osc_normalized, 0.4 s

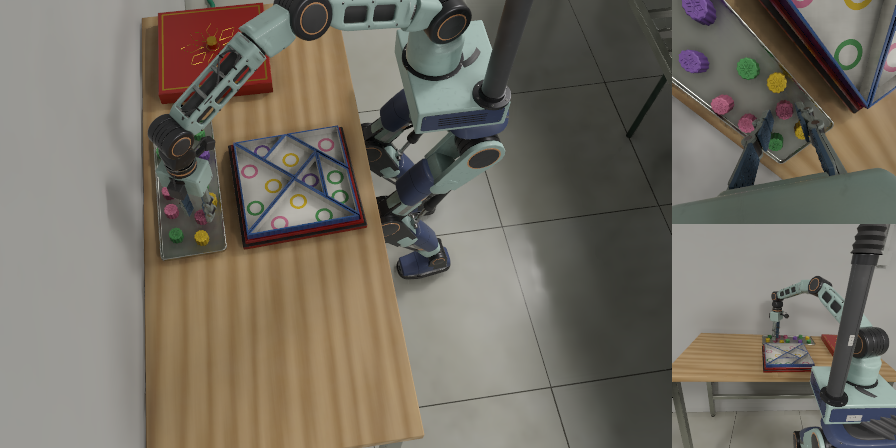R 627 288 47, 0 0 -100, -89 45 0, 41. Base. Camera 420 1099 1378, -6 -48 -88, -99 15 -1

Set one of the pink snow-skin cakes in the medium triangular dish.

[0.002, -0.002, -0.041, 0.000, 0.000, 0.000, 0.41, 0.000, 0.000, 0.000]
